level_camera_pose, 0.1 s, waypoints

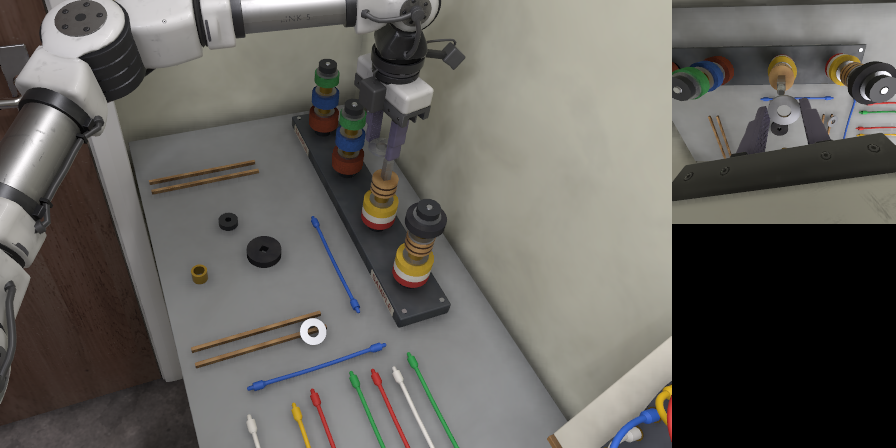R 112 538 656, 0 100 0, 55 0 -83, 39. Base. Camera 1555, 6 74 67, 100 -8 0
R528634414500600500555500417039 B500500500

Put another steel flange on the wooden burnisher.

R531635416500600500555500417028 B501500500
